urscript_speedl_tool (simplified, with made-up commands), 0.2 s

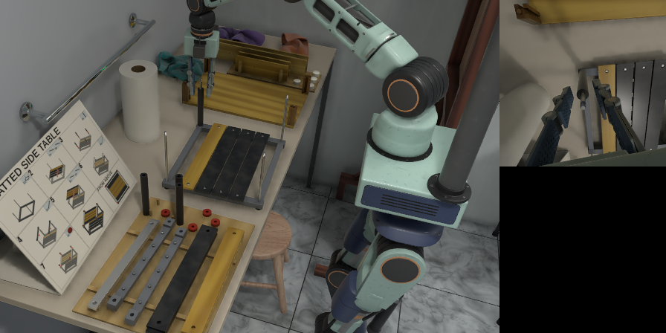R -91 891 1466, -1 100 0, 100 1 -10, 37. Camera 1049, 4 63 78, 100 -7 0

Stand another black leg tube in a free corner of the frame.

speedl(in_tool([-0.005, -0.002, -0.111, 0.00, 0.00, 0.00]), a=5)
rq_move(187)
